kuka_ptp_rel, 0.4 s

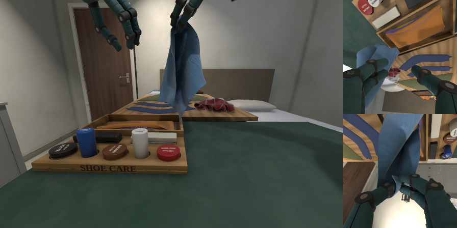R joints 109 59 -49 100 91 -70 -99, 574 -20 1124, 41 58 -70, -91 30 -28, 0, tips 0 -8 145, 12 6 145, -12 6 145. L joints 130 76 -82 111 -81 64 122, 546 117 1074, 42 -32 -85, 56 83 -4, 41, tips 0 29 146, 12 -28 147, -12 -29 147. Torso joints 408. Base. Head 0 15. Camera 193 0 986, 97 0 -26, 0 -100 0

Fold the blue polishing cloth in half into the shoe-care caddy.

R: PTP_REL {A1 3.98, A2 -0.84, A3 -0.92, A4 -2.84, A5 0.96, A6 -5.47, A7 -2.50}
L: PTP_REL {A1 -4.02, A2 4.04, A3 0.13, A4 4.67, A5 -1.05, A6 -10.20, A7 -6.04}
L: GRIP(40.7)
